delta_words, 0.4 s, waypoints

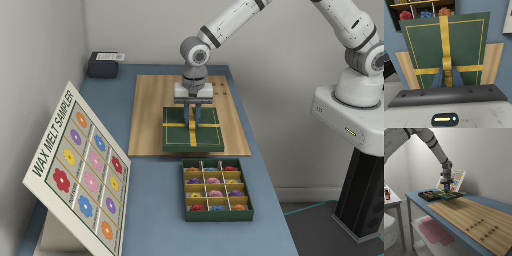R 26 620 1070, 0 100 1, -100 0 -7, 19. Base. Camera 721, 2 51 86, 100 -4 0

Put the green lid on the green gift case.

R right 43 down 1 near 142 tipaway 0 close 19 B500500500
